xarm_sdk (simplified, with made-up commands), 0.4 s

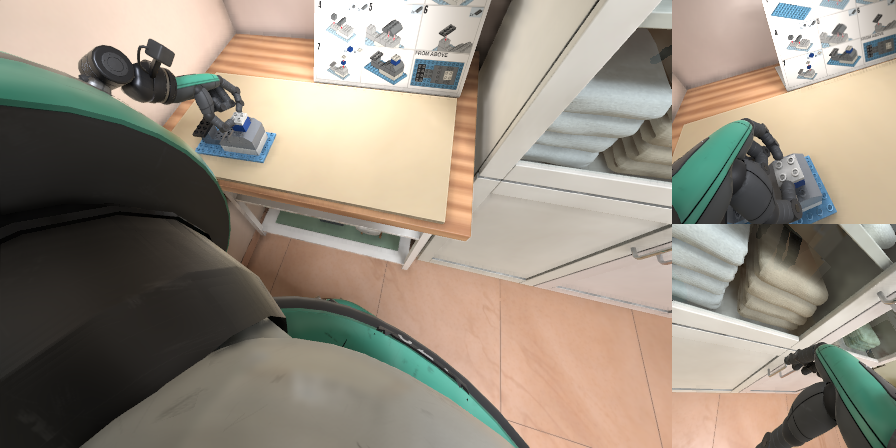R 526 -359 114, -1 0 -100, 99 -17 -1, 96, tips 15 -12 123, 21 106 124, 4 106 125, -13 107 122, -28 104 102. L 346 502 94, 15 -40 -90, -94 -35 1, 16, tips 17 -25 106, 17 -67 107, 6 -45 63, -10 -43 56, -22 -42 51. Base. Camera 111 39 466, 33 30 -90, 56 -82 -8
right.set_servo_cartesian([526.4, -358.9, 114.5, -179.7, 0.2, 80.3])
right.set_gripper_position(850)
right.move_thumb(15.0, -12.0, 123.1)
right.move_index(21.1, 105.6, 124.2)
right.move_middle(4.0, 106.3, 125.3)
right.move_ring(-12.5, 106.7, 121.6)
right.move_little(-28.1, 104.4, 102.2)
left.set_servo_cartesian([346.1, 502.3, 93.6, 179.6, -25.4, -69.3])
left.set_gripper_position(145)
left.move_thumb(17.3, -24.5, 106.4)
left.move_index(17.4, -67.1, 107.1)
left.move_middle(6.0, -44.7, 62.7)
left.move_ring(-10.0, -43.3, 56.2)
left.move_little(-21.9, -42.0, 51.2)
base.move(0.0, 0.0, 0.0)

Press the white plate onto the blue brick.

right.set_servo_cartesian([526.7, -358.6, 114.7, -179.7, 0.2, 80.3])
right.move_thumb(14.9, -12.0, 123.1)
left.set_servo_cartesian([345.0, 501.6, 98.1, 179.5, -24.9, -69.2])
left.set_gripper_position(213)
left.move_thumb(16.3, -17.9, 106.4)
left.move_index(16.3, -73.9, 107.1)
left.move_middle(6.0, -44.2, 64.6)
left.move_ring(-10.1, -42.9, 57.1)
left.move_little(-21.2, -41.1, 52.2)
